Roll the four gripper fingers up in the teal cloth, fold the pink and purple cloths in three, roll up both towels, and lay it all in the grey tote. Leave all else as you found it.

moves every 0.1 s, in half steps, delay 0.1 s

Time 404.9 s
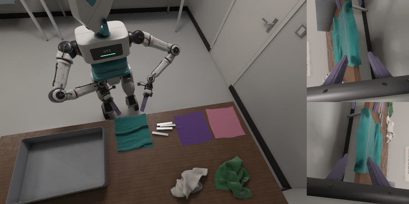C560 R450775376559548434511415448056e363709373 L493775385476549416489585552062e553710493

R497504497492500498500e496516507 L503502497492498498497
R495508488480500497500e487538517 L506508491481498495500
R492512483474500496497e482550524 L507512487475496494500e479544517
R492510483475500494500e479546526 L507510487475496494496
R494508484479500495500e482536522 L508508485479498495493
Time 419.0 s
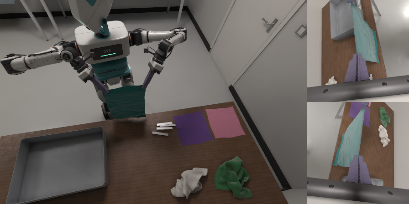C560 R443692370557576469518452414002e331655383 L494692380460577449482548586002e555664477

R484570504505506512500e503508495 L480572505508494492500e499500489
R484574500505504512500e504510493 L482574499508496492500e498500485
R484578500505504512500e504516491 L484578500508496492500e498504477
R484586498505504512500e505522489 L482584499510496492500e498510475
R482590499505504512500 L484588500510496494500e493510469
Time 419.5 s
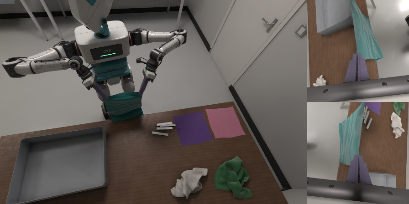C560 R439713370547583471519458411002e332660381 L489713381469583454482542589002e555665472

R480594499506504510500 L485594500510496492500
R482590499506504510500 L486590499508496494500
R488556499 L492558500
R496518499 L500520502500500498500
L502500500500500498500
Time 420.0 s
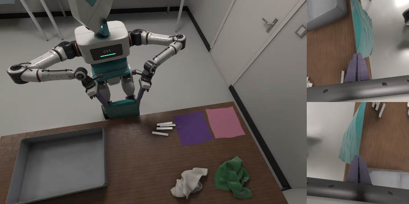C560 R435731370541587473519463409002e333666378 L486731381473587458481538591002e554669466

L500498500
hold
hold
hold
hold
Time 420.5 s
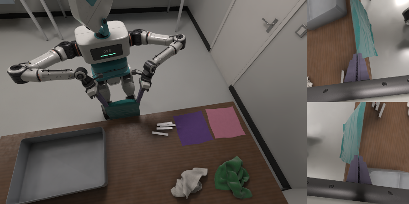C560 R435731370541587473519463409002e333666378 L486731381474587459481537591002e553668465

L502500499
hold
hold
hold
hold
